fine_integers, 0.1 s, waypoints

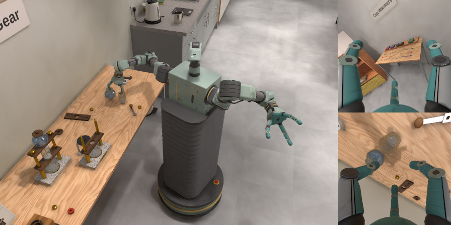R 125 -617 185, 0 -30 -95, 91 39 -12, 76, tips 0 -46 146, 40 23 147, -40 23 146. L 201 625 545, 69 72 -7, 72 -69 0, 142, tips 0 82 147, 71 -41 147, -71 -41 147. Base. Camera 1247 806 1500, -58 -48 -66, -63 78 -1
12505,-61720,18477,16000,24780,-3837,7570,0,-4592,14640,3974,2281,14688,-3972,2282,14640,20134,62456,54499,-18171,-7749,-16856,14210,0,8200,14657,7109,-4103,14653,-7108,-4107,14653,0,0,0

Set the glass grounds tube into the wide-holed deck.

6931,-61665,14374,14847,25520,-4239,7629,0,-4683,14641,4010,2291,14691,-3999,2308,14643,20140,62478,54509,-18168,-7758,-16869,14210,0,8202,14656,7111,-4104,14652,-7109,-4107,14652,-2,18,3
